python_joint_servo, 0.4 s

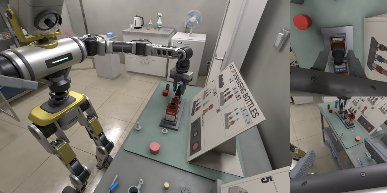R joints 29 61 28 136 -57 90 -23, 281 -205 343, 34 78 -52, 93 -20 31, 110. L joints 77 47 -69 69 -102 97 98, 541 349 97, 0 0 -100, 98 -19 0, 39. Torso joints 439. Camera 700 -344 525, -39 73 -56, 88 47 0
right.servo_j([0.506, 1.065, 0.486, 2.371, -0.995, 1.572, -0.398])
right.gripper.move(0.110)
left.servo_j([1.352, 0.814, -1.207, 1.196, -1.788, 1.700, 1.715])
left.gripper.move(0.039)
torso.move(0.439)

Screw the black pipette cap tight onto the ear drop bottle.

right.servo_j([0.506, 1.065, 0.485, 2.371, -0.996, 1.571, -0.398])
left.servo_j([1.334, 0.809, -1.178, 1.196, -1.807, 1.712, 2.251])
left.gripper.move(0.000)
